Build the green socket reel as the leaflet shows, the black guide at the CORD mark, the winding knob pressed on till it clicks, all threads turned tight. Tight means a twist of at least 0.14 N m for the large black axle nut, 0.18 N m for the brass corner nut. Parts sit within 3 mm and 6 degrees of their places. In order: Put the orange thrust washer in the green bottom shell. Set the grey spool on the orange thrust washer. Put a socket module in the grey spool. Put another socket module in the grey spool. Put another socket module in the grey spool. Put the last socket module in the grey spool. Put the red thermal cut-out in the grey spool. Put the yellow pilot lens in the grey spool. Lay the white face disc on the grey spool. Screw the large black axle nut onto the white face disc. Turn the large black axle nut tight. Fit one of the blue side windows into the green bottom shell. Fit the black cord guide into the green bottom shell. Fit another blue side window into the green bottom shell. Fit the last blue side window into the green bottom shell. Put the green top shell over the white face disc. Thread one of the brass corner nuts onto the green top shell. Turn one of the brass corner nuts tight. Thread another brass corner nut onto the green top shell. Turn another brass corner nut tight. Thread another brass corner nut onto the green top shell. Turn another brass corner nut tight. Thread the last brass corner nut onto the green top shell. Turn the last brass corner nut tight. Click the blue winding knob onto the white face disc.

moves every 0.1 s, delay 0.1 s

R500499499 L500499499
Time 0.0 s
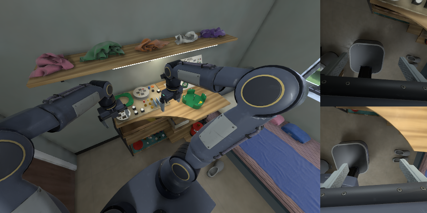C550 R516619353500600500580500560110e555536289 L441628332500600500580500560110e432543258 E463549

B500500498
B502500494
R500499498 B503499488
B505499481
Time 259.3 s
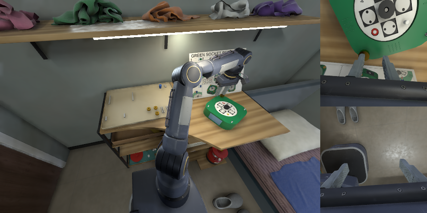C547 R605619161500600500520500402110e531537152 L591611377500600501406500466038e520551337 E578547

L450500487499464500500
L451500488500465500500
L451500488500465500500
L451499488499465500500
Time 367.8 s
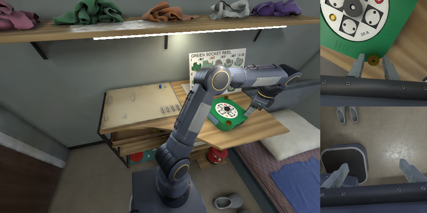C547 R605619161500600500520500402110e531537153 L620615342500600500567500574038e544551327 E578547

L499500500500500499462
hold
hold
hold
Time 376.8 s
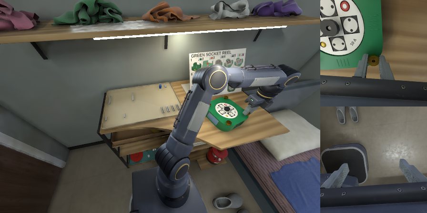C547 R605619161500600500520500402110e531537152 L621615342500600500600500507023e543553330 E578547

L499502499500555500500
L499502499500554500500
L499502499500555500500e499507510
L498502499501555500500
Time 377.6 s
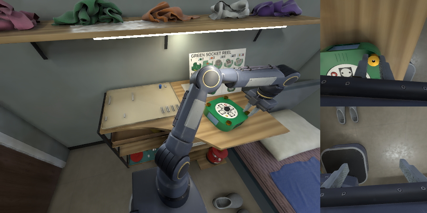C547 R605620161500600500520500402110e531537153 L621615342501600500506500400023e542558336 E578547

L498502500501554501500
L498502500501555501500
L498502500501555501500e501509509
L498502501501554501500
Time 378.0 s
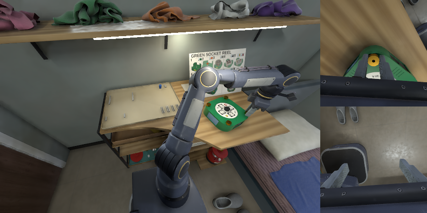C547 R605620161500600500520500402110e531537153 L621615342500600500435500424023e542561339 E578547

L498502501500555500500
L498502501500554500500
L498502501501554500500e501510508
L499502501501554500500
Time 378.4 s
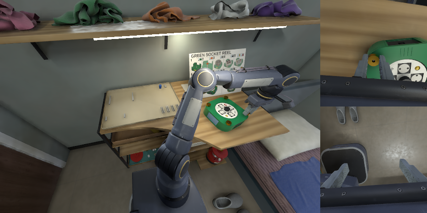C547 R605620161500600500520500402110e531537153 L621615342500600500400500492023e542564342 E578547

L499502501501555500500
L499502501501554500500
L499502501501554500500e502511508
L499502501501554500500
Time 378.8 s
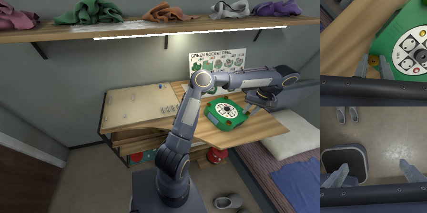C547 R605619161500600500520500402110e531537153 L621615342500600500424500565023e543567345 E578547

L499502501500554500500
L499502501500543500500
L500502501500521500500
hold
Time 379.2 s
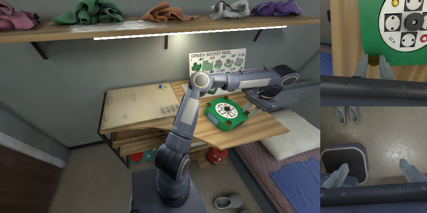C547 R605619161500600500520500402110e531537153 L620615342500600500471500596023e543570346 E578547

hold
L500502501500500500515
hold
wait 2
L499501500
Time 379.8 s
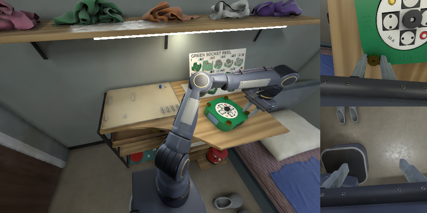C547 R605620161500600500520500402110e531537152 L621616342500600500473500596038e543570346 E578547

hold
L499498499501496500500
L499499500500478500500
L499498500500458500500e500495497
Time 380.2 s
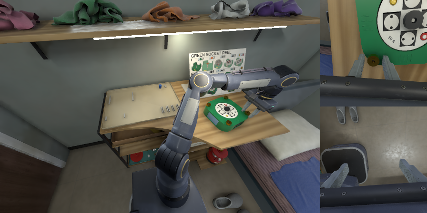C547 R605619161500600500520500402110e531537152 L620616342500600500461500592038e543569346 E578547

L499498500500448500500
L500498499500445500500
L499498499500446500500
L499498500500446500500e499493494
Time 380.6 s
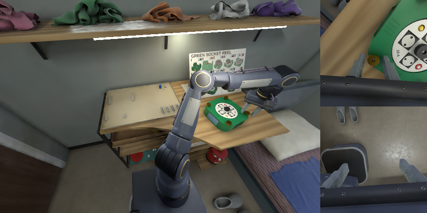C547 R605620161500600500520500402110e531537152 L620616342500600500408500540038e543566343 E578547

L499499500500445499500
L500499500500445499500
L499499499500445500500e500494494
L499499499500446500500
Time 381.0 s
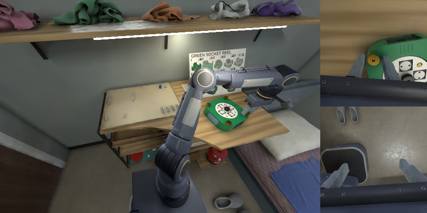C547 R605619161500600500520500402110e531537152 L621615342500600500407500463038e542562341 E578547

L499500500500446500500
L499499500500446500500
L499499500500445500500e500494495
L499499499500446499500
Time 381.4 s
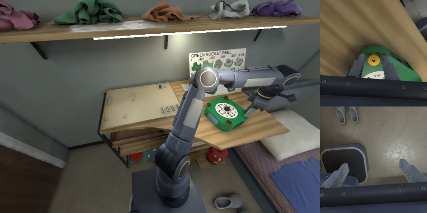C547 R605619161500600500520500402110e531537153 L620615342500600501460500408038e542559338 E578547

L499499499500446499500
L499499499499446500500
L500499500499445500500e502496494
L500499500500444500500
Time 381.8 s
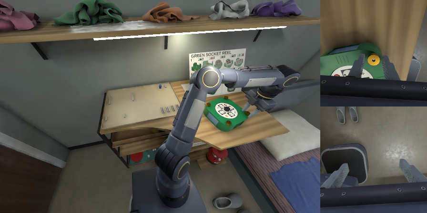C547 R605620161500600500520500402110e531537153 L621616342500600500537500407038e543557335 E578547

L499499500500446500500
L499499500500445499500
L499499500500445499500e500496495
L499499499500446500500
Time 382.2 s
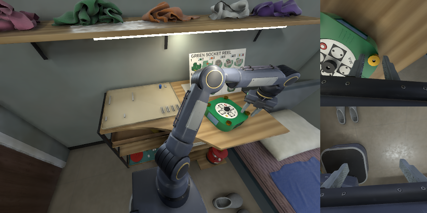C547 R605620161500600500520500402110e531537153 L621615342500600500592500461038e543554332 E578547

L499500500500446500500
L499499500500445500500
L499499500500446499500
L499499499500446499500e501497495
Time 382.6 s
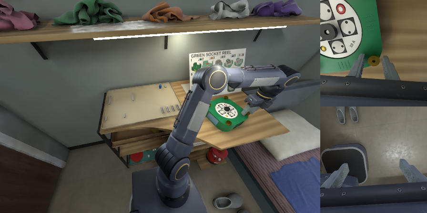C547 R605620161500600500520500402110e531537153 L620615342500600500593500536038e543552329 E578547

L499499499500445500500
L499500500500449500500
L500499500500466499500
hold
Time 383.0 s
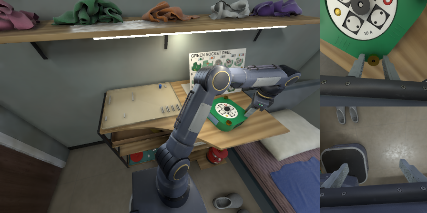C547 R605619161500600500520500402110e531537152 L620615342500600500552500585038e544551327 E578547

hold
L499500500500500500462
hold
hold
hold
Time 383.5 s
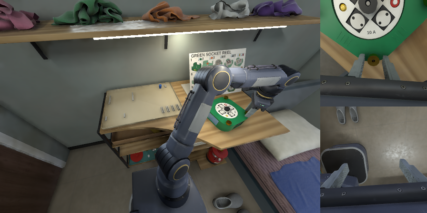C547 R605619161500600500520500402110e531537152 L621615342500600500548500588025e544551327 E578547

hold
hold
L499499500500504500500
L499500500500522500500
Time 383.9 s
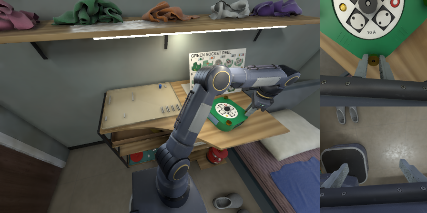C547 R605619161500600500520500402110e531537152 L620615342500600500550500587023e544551327 E578547

L499500500500542500500
L499500500500553500500
L499501500500554500500e499506509
L499501500501555500500
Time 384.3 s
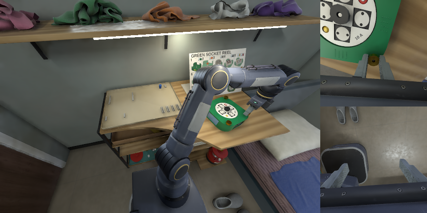C547 R605619161500600500520500402110e531537153 L621615342500600500593500537023e543552329 E578547

L499501499501555500500
L499501499501555500500
L499501499500555501500e500508510
L499501499500555501500
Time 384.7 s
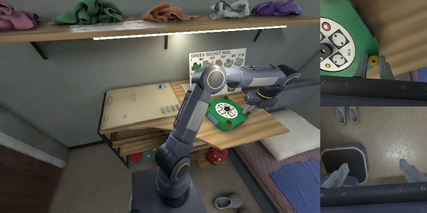C547 R605620161500600500520500402110e531537153 L621615342500600500592500460023e543554332 E578547

L498501500500555500500
L498501500500556500500
L498501500500555501500
L498501500501554501500e500508508
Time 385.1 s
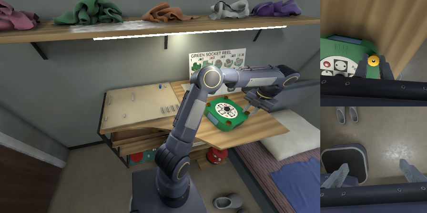C547 R605620161500600500520500402110e531537153 L621616342501600500537500407023e542557335 E578547

L498501500501555500500
L498501500501554500500
L498501500501555500500
L498501500501554501500e501509508
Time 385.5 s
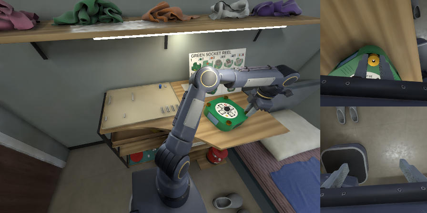C547 R605620161500600500520500402110e531537153 L621616342501600500460500409023e542559338 E578547

L498501500501554501500
L498501500501555500500
L498501500501554500500
L498501500501554500500e501510509
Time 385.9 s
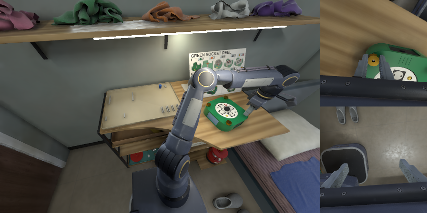C547 R605619161500600500520500402110e531537152 L621616342501600500407500464023e542562341 E578547

L499501500501554500500
L499501501501554500500
L499501501501555500500
L499501501501555500500
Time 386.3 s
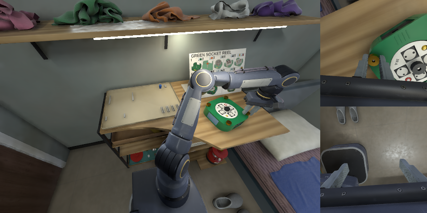C547 R605620161500600500520500402110e531537153 L621616342500600500408501540023e543566344 E578547

L499501500501555500500e502511507
L499501500501555500500
L499501500501552500500
L499501500500532500500
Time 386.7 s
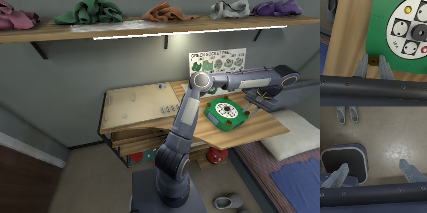C547 R605619161500600500520500402110e531537152 L621615342501600500462500592023e543569346 E578547

L499501500500513500500
hold
hold
L499501500500500500515
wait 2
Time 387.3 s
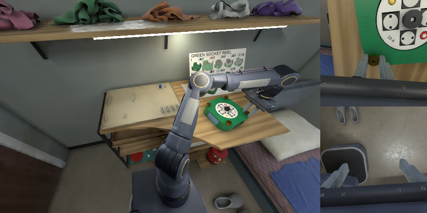C547 R605619161500600500520500402110e531537152 L621615342501600500473500596023e543570346 E578547

hold
hold
hold
L499499500500496500500
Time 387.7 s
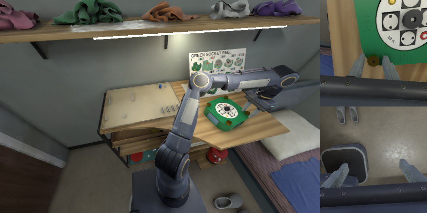C547 R605619161500600500520500402110e531537152 L620616342500600500473500596038e543570346 E578547

L499499500500478500500
L500498500500458500500e501495496
L500498499500448500500
L499498499500445500500
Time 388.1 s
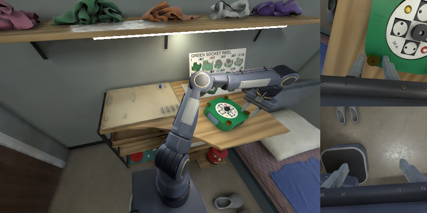C547 R605619161500600500520500402110e531537152 L621616342500600500430500572038e543568345 E578547

L499498499500445500500e499492494
L499498500500446500500
L499499500500446500500
L499499499500446500500
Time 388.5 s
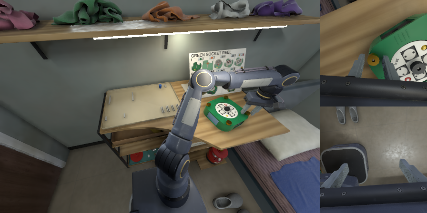C547 R605619161500600500520500402110e531537152 L620615342500600500400500501038e542564342 E578547

L499499499500446500500e500494495
L500499500500445500500
L500499500500445499500
L499499500500445499500
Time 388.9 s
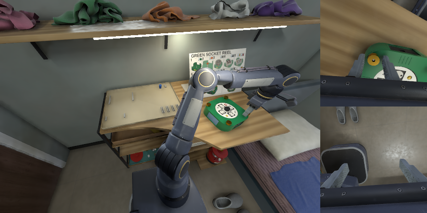C547 R605619161500600500520500402110e531537152 L621616342500600500429500430038e542561339 E578547

L498499499500447500500e500494495
L499500500500445500500
L500500499500446500500
L499499499500445500500
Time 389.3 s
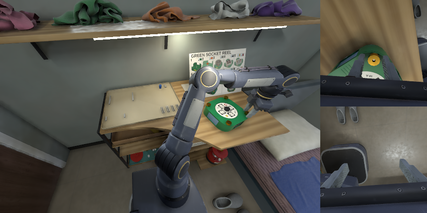C547 R605620161500600500520500402110e531537152 L621616342500600501498501400038e542558337 E578547

L499498500499445499500
L499499500500445499500e500496495
L499499500500445500500
L499499500500446500500
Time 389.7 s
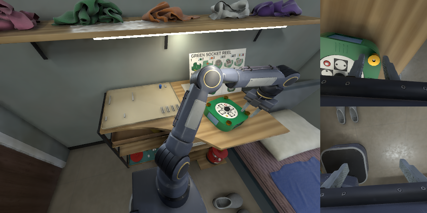C547 R605619161500600500520500402110e531537152 L620616342500600500570500428038e543556334 E578547

L499499500500446499500
L499499499500446499500
L499499499499445500500e502497495
L500499500499445500500
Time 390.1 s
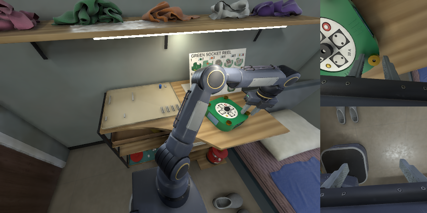C547 R605619161500600500520500402110e531537153 L620615342500600500600500498038e543553331 E578547

L499500500500446500500
L499499500500445499500
L499499500500446499500
L499499500500449500500e502498496
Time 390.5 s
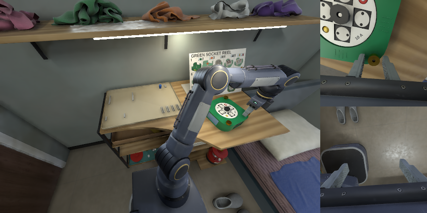C547 R605619161500600500520500402110e531537152 L620615343500600500572500570038e543551327 E578547

L500499499500468500500
L499499500500487500500
hold
L499500500500500500462
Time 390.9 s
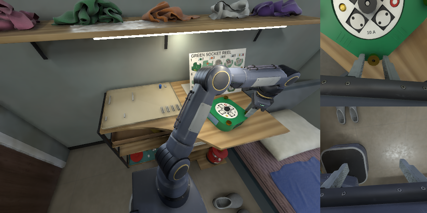C547 R605619161500600500520500402110e531537152 L620615342500600500549500587038e544551327 E578547

hold
hold
hold
hold
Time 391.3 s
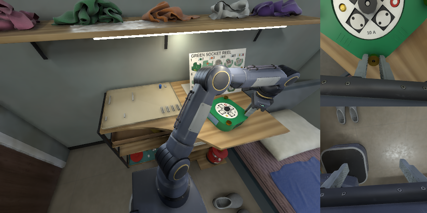C547 R605619161500600500520500402110e531537152 L620616342500600500549500587023e544551327 E578547

hold
L499499499500504500500
L499499499500522500500
L499500499500541500500
L499500500500551500500
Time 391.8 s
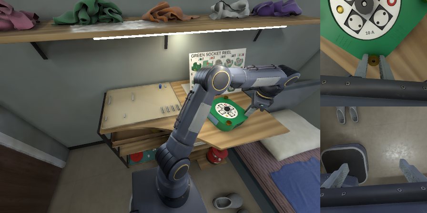C547 R605619161500600500520500402110e531537152 L620616342500600500566500575023e543552328 E578547

L499501500500552500500
L499501499500554500500e499506509
L499501499501554500500
L499501499501553500500
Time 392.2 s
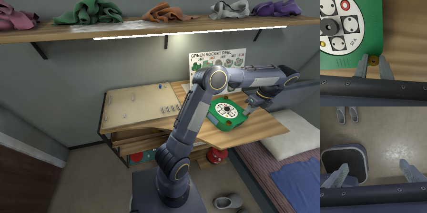C547 R605620161500600500520500402110e531537152 L621616342500600500600500510023e543554331 E578547

L499501499500554500500
L499501499500555500500
L498501499500554500500e499507509
L498502499500553501500
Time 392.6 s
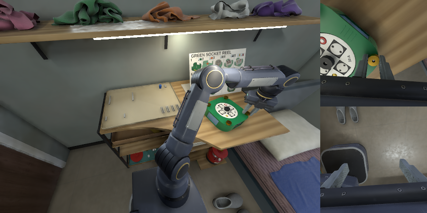C547 R605620161500600500520500402110e531537153 L621616342501600500577500437023e542555334 E578547

L498502500500553501500
L498502500500554501500
L498503500500555501500e500509509
L498503500501553501500
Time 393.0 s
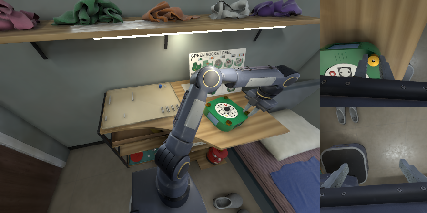C547 R605619161500600500520500402110e531537153 L621616342501600500512500401023e542558337 E578547

L498504500501554501500
L498504500501553501500
L498505500500553501500e501510510
L498505501500553501500e501511510
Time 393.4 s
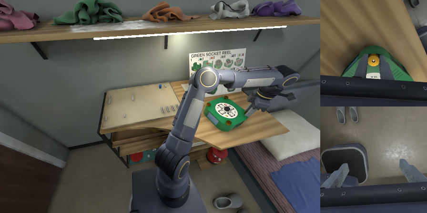C547 R605619161500600500520500402110e531537153 L621616342500600500440500420023e542561339 E578547

L498505501500555500500e500511510
L499505501501553500500e500510508
L499505501501554500500
L499505501501554500500
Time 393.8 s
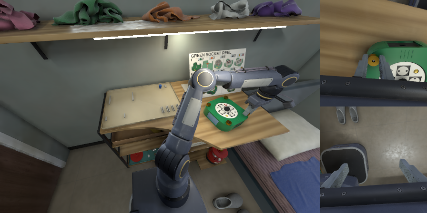C547 R605620161500600500520500402110e531537153 L621616342500600500401501485023e543564343 E578547

L499505501500550500500
L499505501500531500500
L499505501500513500500
hold
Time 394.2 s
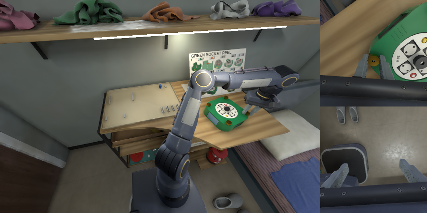C547 R605620161500600500520500402110e531537153 L621616342501600500409501540023e543566344 E578547

hold
L499502501
L499500501500500501515
hold
hold
